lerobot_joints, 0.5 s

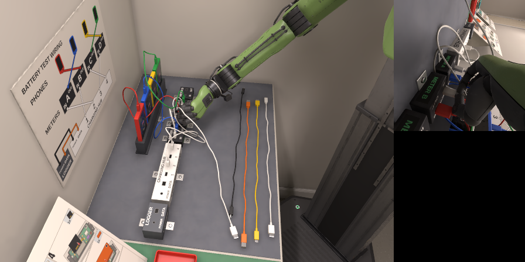R joints -22 38 70 24 -35, 398 -473 60, 72 -54 -43, 62 79 5, 0, tips 18 38 106, 20 53 108, 7 45 63, -10 43 56. Torso joints 879. Base. Camera 778 227 824, -38 -57 -73, -83 55 0
{"j1.pos": -21.6, "j2.pos": 37.8, "j3.pos": 69.6, "j4.pos": 24.2, "j5.pos": -34.6, "grip.pos": 0, "thumb_x.pos": 17.7, "thumb_y.pos": 37.7, "thumb_z.pos": 106.2, "index_x.pos": 20.0, "index_y.pos": 53.3, "index_z.pos": 108.1, "middle_x.pos": 6.6, "middle_y.pos": 45.2, "middle_z.pos": 62.8, "ring_x.pos": -10.3, "ring_y.pos": 42.8, "ring_z.pos": 55.8, "t1.pos": 879.1, "forward.pos": 0.0, "left.pos": 0.0, "turn_left.pos": 0.0}

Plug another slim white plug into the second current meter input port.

{"j1.pos": -23.5, "j2.pos": 39.1, "j3.pos": 72.6, "j4.pos": 22.1, "j5.pos": -33.4, "grip.pos": 5, "thumb_x.pos": 17.2, "thumb_y.pos": 33.4, "thumb_z.pos": 106.3, "index_x.pos": 18.0, "index_y.pos": 60.7, "index_z.pos": 107.8, "middle_x.pos": 6.6, "middle_y.pos": 44.0, "middle_z.pos": 69.5, "ring_x.pos": -10.3, "ring_y.pos": 40.5, "ring_z.pos": 66.0, "t1.pos": 879.0, "forward.pos": -0.1, "left.pos": 0.0, "turn_left.pos": 0.0}
